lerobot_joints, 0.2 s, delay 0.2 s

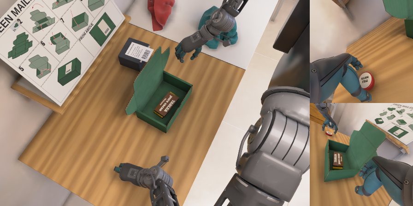R joints 73 57 -127 116 -14 -25 87, 394 -160 138, 12 9 -99, 71 69 14, 31, tips 15 24 124, 21 70 125, 4 70 125, -13 70 122. L joints 5 66 -62 103 -18 -40 100, 376 365 39, 8 1 -100, -99 -15 -9, 82, tips 15 2 124, 24 -95 126, 7 -95 125, -10 -40 66. Torso joints 554. Base. Camera 161 483 1138, 23 -36 -91, -88 -47 -4
{"right_j1.pos": 72.7, "right_j2.pos": 57.3, "right_j3.pos": -127.2, "right_j4.pos": 116.1, "right_j5.pos": -14.2, "right_j6.pos": -25.1, "right_j7.pos": 86.5, "right_grip.pos": 32, "right_thumb_x.pos": 15.4, "right_thumb_y.pos": 23.6, "right_thumb_z.pos": 124.5, "right_index_x.pos": 21.0, "right_index_y.pos": 69.8, "right_index_z.pos": 125.2, "right_middle_x.pos": 4.2, "right_middle_y.pos": 69.8, "right_middle_z.pos": 125.2, "right_ring_x.pos": -12.6, "right_ring_y.pos": 70.3, "right_ring_z.pos": 121.9, "left_j1.pos": 4.6, "left_j2.pos": 65.6, "left_j3.pos": -61.6, "left_j4.pos": 102.8, "left_j5.pos": -18.4, "left_j6.pos": -39.5, "left_j7.pos": 100.5, "left_grip.pos": 85, "left_thumb_x.pos": 14.8, "left_thumb_y.pos": 1.7, "left_thumb_z.pos": 124.3, "left_index_x.pos": 23.7, "left_index_y.pos": -95.1, "left_index_z.pos": 125.7, "left_middle_x.pos": 6.7, "left_middle_y.pos": -95.3, "left_middle_z.pos": 125.5, "left_ring_x.pos": -9.9, "left_ring_y.pos": -39.9, "left_ring_z.pos": 66.1, "t1.pos": 553.7, "forward.pos": 0.0, "left.pos": 0.0, "turn_left.pos": 0.0}

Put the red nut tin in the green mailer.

{"right_j1.pos": 72.8, "right_j2.pos": 57.2, "right_j3.pos": -127.3, "right_j4.pos": 116.0, "right_j5.pos": -14.1, "right_j6.pos": -25.1, "right_j7.pos": 86.5, "right_grip.pos": 32, "right_thumb_x.pos": 15.8, "right_thumb_y.pos": 22.9, "right_thumb_z.pos": 124.5, "right_index_x.pos": 20.9, "right_index_y.pos": 69.7, "right_index_z.pos": 125.2, "right_middle_x.pos": 4.2, "right_middle_y.pos": 69.9, "right_middle_z.pos": 125.3, "right_ring_x.pos": -12.6, "right_ring_y.pos": 70.5, "right_ring_z.pos": 121.9, "left_j1.pos": 6.4, "left_j2.pos": 62.8, "left_j3.pos": -62.6, "left_j4.pos": 98.0, "left_j5.pos": -14.5, "left_j6.pos": -37.0, "left_j7.pos": 96.9, "left_grip.pos": 85, "left_thumb_x.pos": 14.9, "left_thumb_y.pos": 1.8, "left_thumb_z.pos": 124.3, "left_index_x.pos": 23.7, "left_index_y.pos": -95.0, "left_index_z.pos": 125.6, "left_middle_x.pos": 6.6, "left_middle_y.pos": -95.6, "left_middle_z.pos": 125.5, "left_ring_x.pos": -10.0, "left_ring_y.pos": -39.9, "left_ring_z.pos": 66.2, "t1.pos": 553.8, "forward.pos": 0.0, "left.pos": 0.0, "turn_left.pos": 0.0}
